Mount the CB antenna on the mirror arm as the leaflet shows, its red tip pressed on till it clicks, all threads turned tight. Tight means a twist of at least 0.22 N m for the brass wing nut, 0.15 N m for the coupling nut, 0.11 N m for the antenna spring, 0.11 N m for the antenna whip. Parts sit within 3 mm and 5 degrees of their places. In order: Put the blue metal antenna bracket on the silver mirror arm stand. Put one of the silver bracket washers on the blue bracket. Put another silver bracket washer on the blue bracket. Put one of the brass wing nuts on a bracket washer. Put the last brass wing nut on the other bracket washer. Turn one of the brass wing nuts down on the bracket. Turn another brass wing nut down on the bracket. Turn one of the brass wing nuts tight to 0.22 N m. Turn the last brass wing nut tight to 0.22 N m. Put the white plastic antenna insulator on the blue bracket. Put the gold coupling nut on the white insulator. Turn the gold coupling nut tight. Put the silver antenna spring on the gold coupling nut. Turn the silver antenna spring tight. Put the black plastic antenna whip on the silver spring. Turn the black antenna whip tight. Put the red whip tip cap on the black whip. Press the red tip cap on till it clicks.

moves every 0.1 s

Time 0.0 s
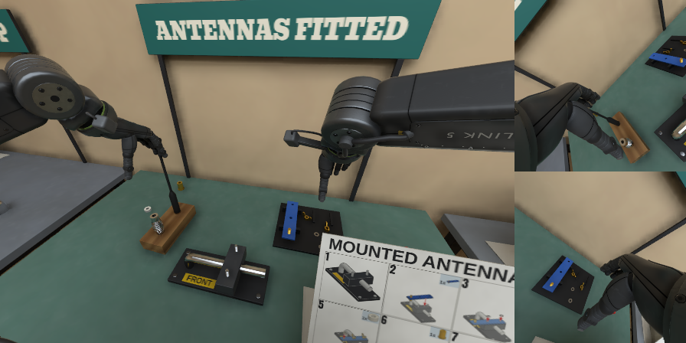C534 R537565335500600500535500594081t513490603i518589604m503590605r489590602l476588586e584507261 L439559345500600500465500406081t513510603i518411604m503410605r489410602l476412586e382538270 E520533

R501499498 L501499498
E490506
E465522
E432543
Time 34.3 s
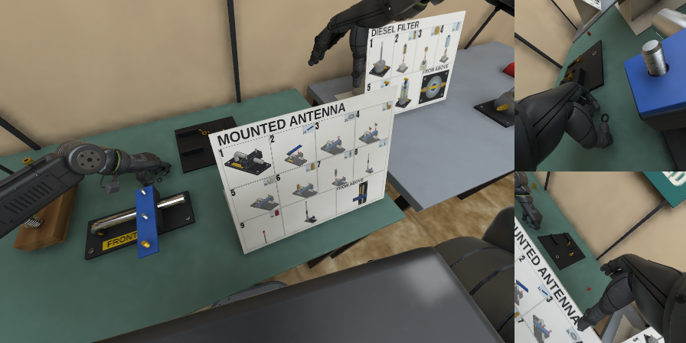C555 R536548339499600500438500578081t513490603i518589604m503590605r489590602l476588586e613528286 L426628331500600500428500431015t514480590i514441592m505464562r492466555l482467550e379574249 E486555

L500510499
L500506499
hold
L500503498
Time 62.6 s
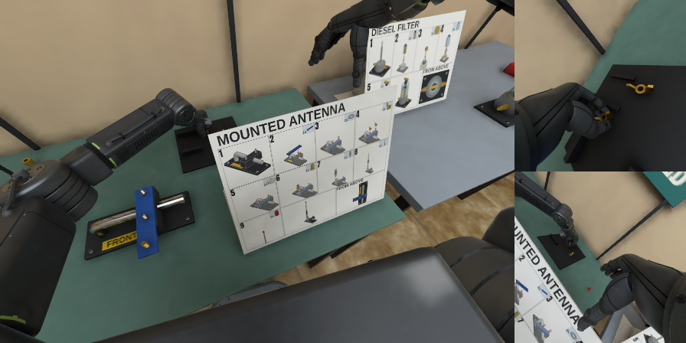C555 R536548339499600500438500578081t513490603i518589604m503590605r489590602l476588586e613527285 L454623377500600500490500401007t513472604i521452605m506451604r492467550l482467545e415574288 E486555

L498474494500501500500r500499498l500499499
L494464482500502500500
L488461467500504500500
L484463453500505500500
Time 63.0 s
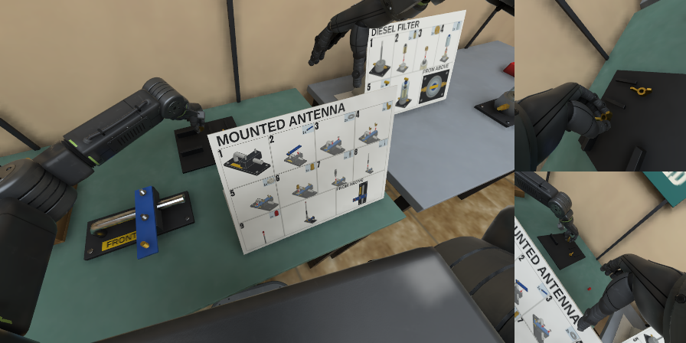C555 R536548339499600499437500578081t513490603i518589604m503590605r489590602l476588586e613528285 L452612370499600500487500401007t513472604i521452605m506451604r492466548l482466544e408571285 E486555

L481468445500507500500
L480473441499507500500t503484494r500499499l500499499e454489463
L479476440499508500500
L479478439499508500500
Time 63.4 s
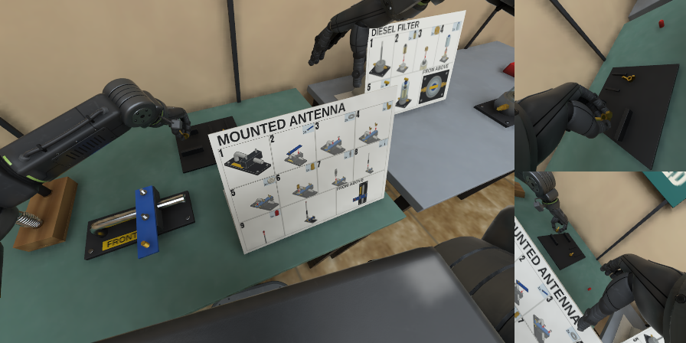C555 R536548339499600500437500578081t513490603i518589604m503590605r489590602l476588586e613528285 L446603352499600501479501402007t513472604i521452605m506451604r492465547l482465543e393567274 E486555

L479479439499508500500
L479481438498508500500r499499500
L479482437498508499500
L479484437498507499500
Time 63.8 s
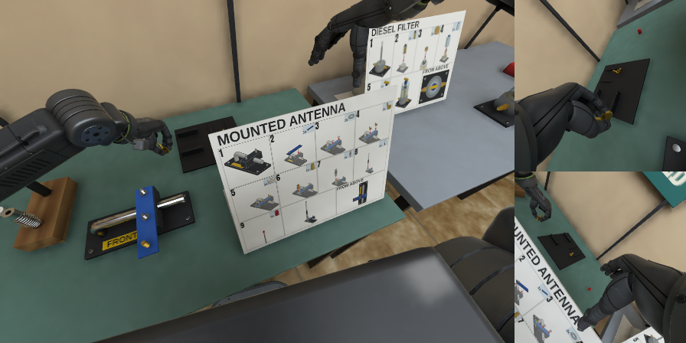C555 R536548339499600499437500578081t513490603i518589604m503590605r489590602l476588586e613528285 L439597333500600501471501404007t513472604i521452605m506451604r491464547l482465543e381564259 E486555

L479486437499507500500
L480491438499506500500
L481497442499506500500
L486508455498505500500
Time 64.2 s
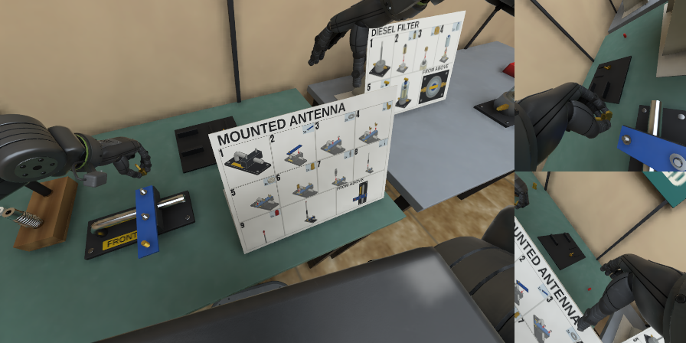C555 R536548339499600500437500578081t513490603i518589604m503590605r489590602l476588586e613528286 L433594314499600501465501406007t513472604i521452605m506451604r491464547l482465543e374560239 E486555

L491517471
L496516485
hold
hold
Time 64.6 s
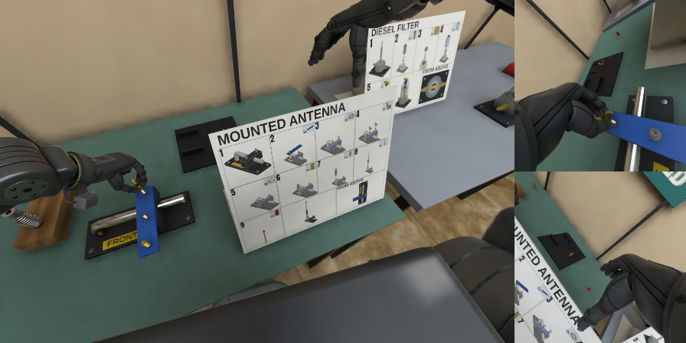C555 R536548339499600500438500578081t513490603i518589604m503590605r489590602l476588586e613527286 L431599309499600500463500407007t513472604i521452605m506451604r491464547l482465543e372559231 E486555

hold
hold
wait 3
L501500500
hold
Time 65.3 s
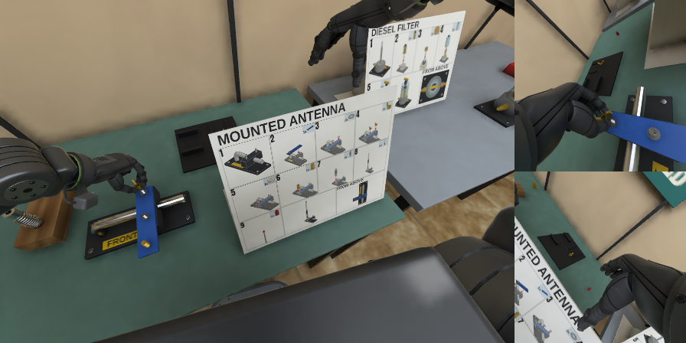C555 R536548339499600500438500578081t513490603i518589604m503590605r489590602l476588586e613527286 L431599309499600499463499407007t513472604i521452605m506451604r491464547l482465543e372559231 E486555

hold
hold
L500502499502500499500
L500504498503500499500
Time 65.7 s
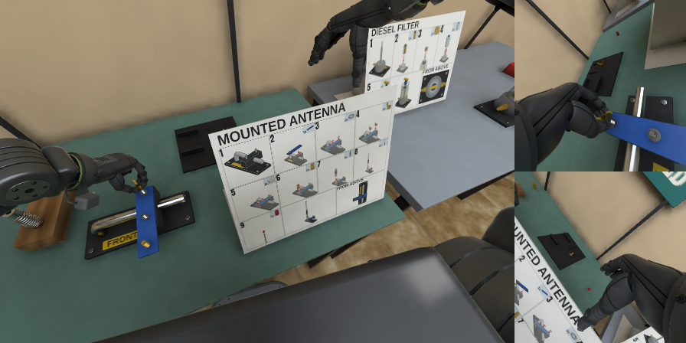C555 R536548339499600500438500578081t513490603i518589604m503590605r489590602l476588586e613527286 L431600309500600500463500407007t513472604i521452605m506451604r491464547l482465543e372559231 E486555

L499506498
L500506498
L500507499
L500507499
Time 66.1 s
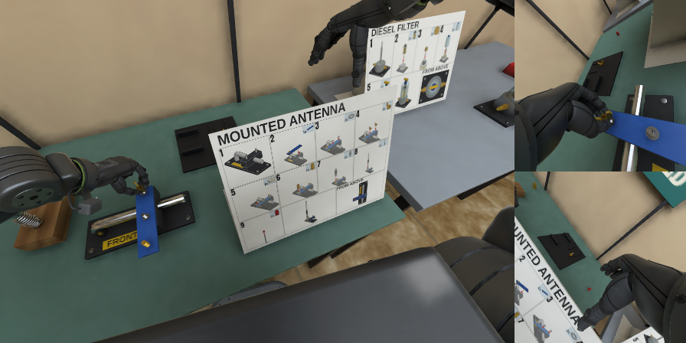C555 R536548339499600500438500578081t513490603i518589604m503590605r489590602l476588586e613527286 L431602309500600502463502407007t513472604i521452605m506451604r491464547l482465543e372560230 E486555

L500506499
L500505499
L500504499
hold
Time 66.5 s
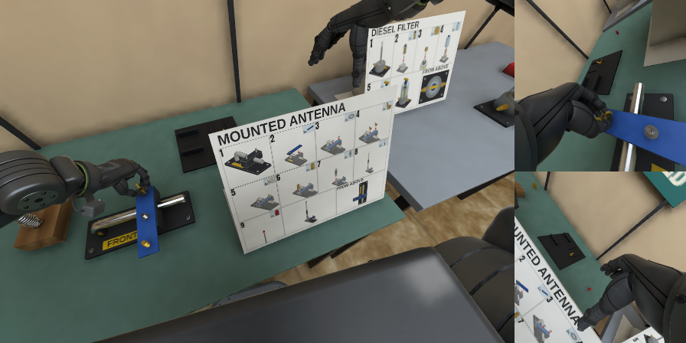C555 R536548339499600500438500578081t513490603i518589604m503590605r489590602l476588586e613527286 L431603309500600502463502407007t513472604i521452605m506452604r491464547l482465543e372560230 E486555

hold
hold
L500501499500513500500
L500501499500526500500
L501501499500536500500
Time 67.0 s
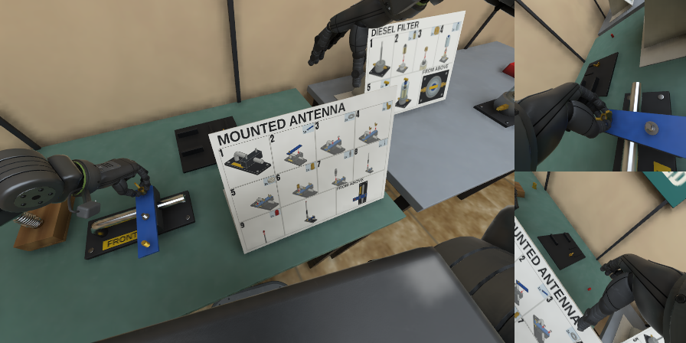C555 R536548339499600500438500578081t513490603i518589604m503590605r489590602l476588586e613527286 L431604309500600502453502412007t514472604i521452605m506452604r491464547l482465543e372560229 E486555

L501500499500540500500e501499509
L501500499500541500500
L501500499500540499500
L501500499500529499500
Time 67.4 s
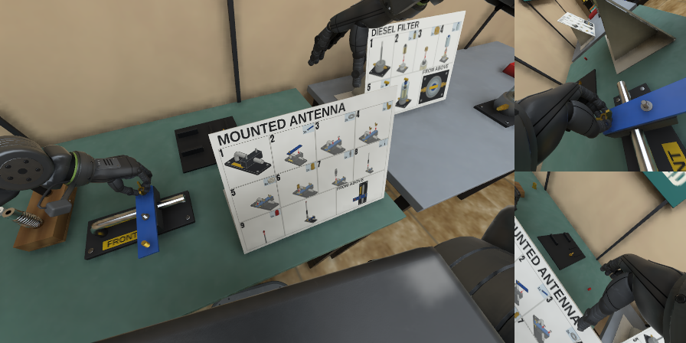C555 R536548339499600500438500578081t513490603i518589604m503590605r489590602l476588586e613527286 L431604309501600501419501441007t514472604i521452605m505452604r491464547l482465543e372560233 E486555

hold
hold
Lt500484495i497509497m499507497
hold
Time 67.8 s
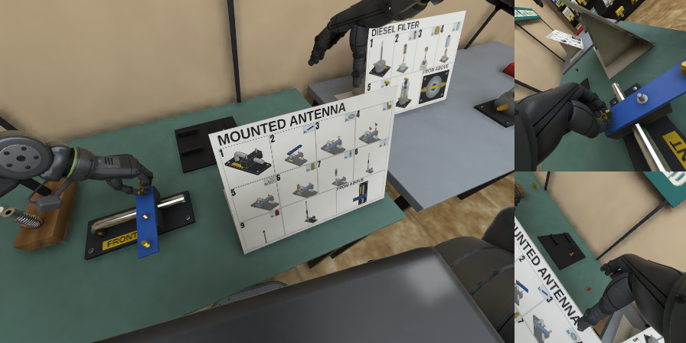C555 R536548339499600500438500578081t513490603i518589604m503590605r489590602l476588586e613527286 L431603309502600501412502453007t514472604i520452605m505452604r491464547l482465543e373561235 E486555

hold
Lt500492497i499505498m500503498
Lt501500500i501500500m501500500
Lt501501500i501499500m501499500
Lt501501500i500498500m500498500
Lt500501500i500498500m500497500
Lt500502499i500497499m500496500
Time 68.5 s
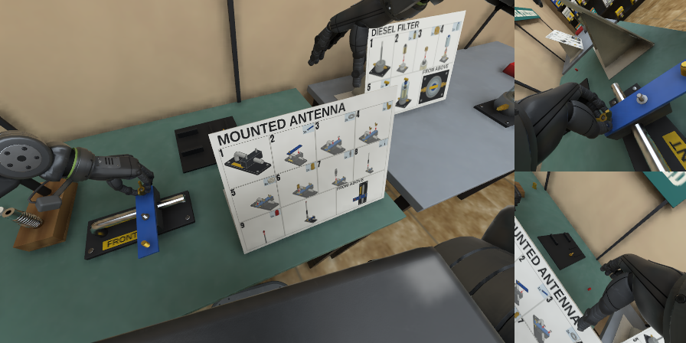C555 R536548339499600500438500578081t513490603i518589604m503590605r489590602l476588586e613527286 L431604309502600501412502453012t515475604i521450605m505450604r491464547l482465543e373561235 E486555

L500500499t499509500i500490500m500489501r500500501l500500502
Lt499508500m500491501r500502505l500501503
Lt499505501l500502505
Lt499501500i499497500r500501503
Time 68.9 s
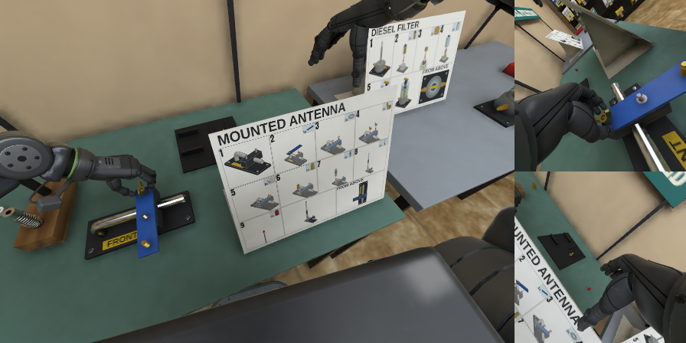C555 R536548339499600500438500578081t513490603i518589604m503590605r489590602l476588586e613527286 L431604309502600501412502453029t514482605i521440605m505440605r491466552l481467547e373561235 E486555

Lr500500502l500500502
Lr500500502l501500501
Ll501500501
Lr500500502
Lr500500502l500500501
Ll500500501
L503490500
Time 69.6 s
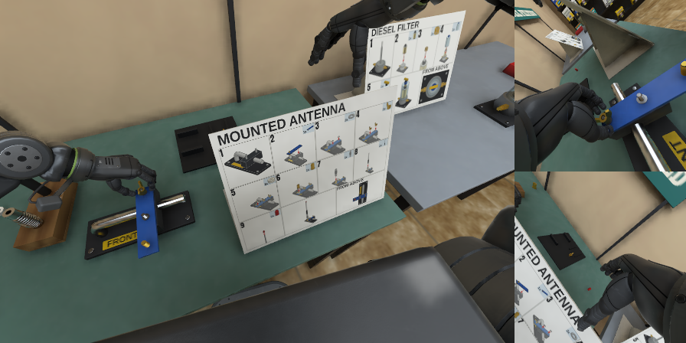C555 R536548339499600500438500578081t513490603i518589604m503590605r489590602l476588586e613527286 L431604309502600501412502453029t513481604i520440605m505440605r491466555l482467549e373561235 E486555

L508473503
L520467509
L536475518
L549491527500500501500e515506552
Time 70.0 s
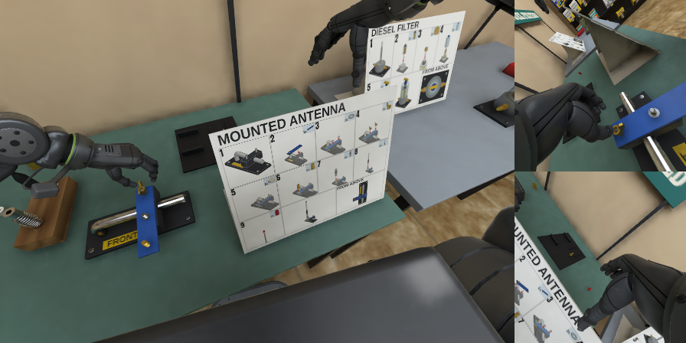C555 R536548339499600500438500578081t513490603i518589604m503590605r489590602l476588586e613527286 L436596312502600501412502453029t513481604i520440605m505440605r491466555l482467550e374560241 E486555

L554503534e522507560
L552510540
L547512546
L540511552
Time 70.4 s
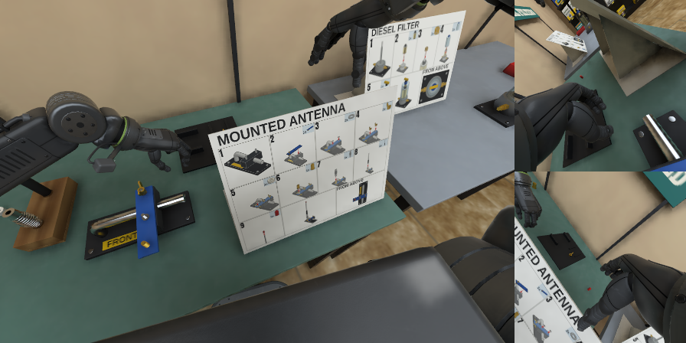C555 R536548339499600500438500578081t513490603i518589604m503590605r489590602l476588586e613527285 L453598324501600500412501453029t513481604i520440605m505440605r491466555l482467550e382563260 E486555

L535511556501499500500
L530510559
L526510561
L523510563501499501500
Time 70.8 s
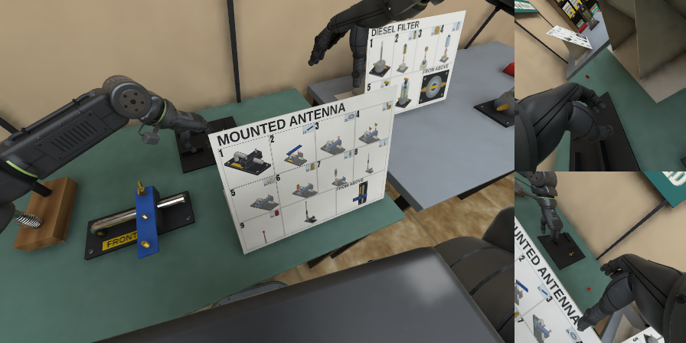C555 R536548339499600500438500578081t513490603i518589604m503590605r489590602l476588586e613527285 L463601343501600500412501452029t513481604i520440605m505440605r491466555l482467550e395566277 E486555

L521510563
L520513563
L519518562
L517526553
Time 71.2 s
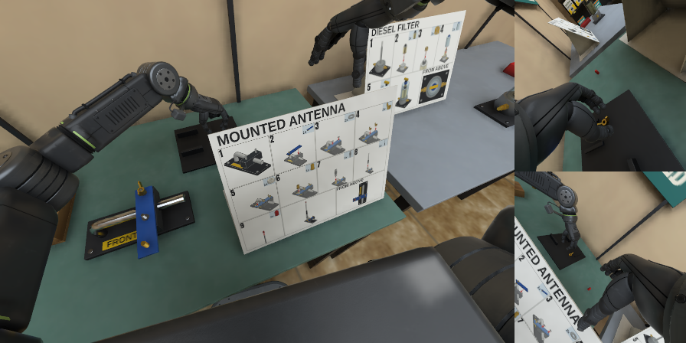C555 R536548339499600500438500578081t513490603i518589604m503590605r489590602l476588586e613527285 L470605364500600499412500452029t513481604i520440605m505440605r491466555l482467550e414566290 E486555

L512534538
L507532522
L502522509
hold
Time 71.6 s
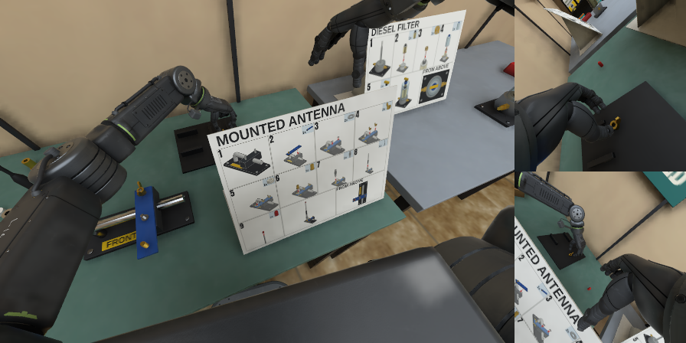C555 R536548339499600500438500578081t513490603i518589604m503590605r489590602l476588586e613527285 L474615374500600500412500452029t513481604i520440605m505440605r491466555l482467550e429568295 E486555

hold
hold
hold
hold
